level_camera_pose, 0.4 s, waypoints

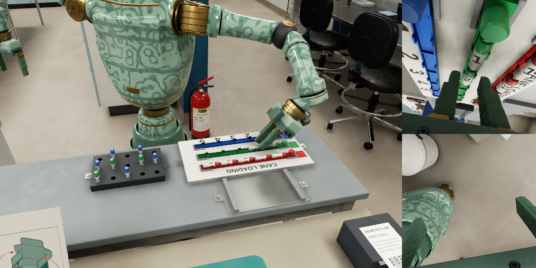R -734 492 1138, 0 100 0, -92 0 40, 110. L 184 568 764, -64 76 -13, 21 0 -98, 23. Base. Camera 1457, 0 57 82, 100 0 0
R316623534500600500408500540110 L546642441436576487521500402023 B500500500

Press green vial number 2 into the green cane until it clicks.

L546640441
